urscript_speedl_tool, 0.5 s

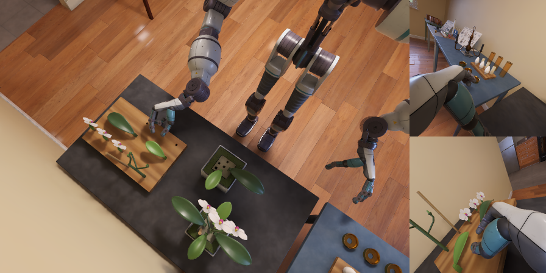R -206 1036 375, -29 50 -82, -94 2 35, 13, tips 21 35 153, 23 82 155, 8 54 93. L 558 1016 142, -66 61 -44, -55 0 83, 119, tips 21 22 147, 30 -138 149, 6 -138 150. Base. Camera 1147, 0 95 32, 100 0 0

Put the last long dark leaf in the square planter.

speedl(in_tool([-0.048, 0.158, 0.005, -0.53, 0.05, 0.30]), a=5) # right
rq_move(227) # right
set_thumb([0.000, 0.000, 0.000]) # right
set_index([0.000, 0.000, 0.000]) # right
set_middle([0.000, 0.000, 0.000]) # right
speedl(in_tool([0.000, 0.000, 0.000, 0.00, 0.00, 0.00]), a=5) # left
rq_move(0) # left
set_thumb([0.000, 0.000, 0.000]) # left
set_index([0.000, 0.000, 0.000]) # left
set_middle([0.000, 0.000, 0.000]) # left
set_base([0.000, 0.000, 0.000])
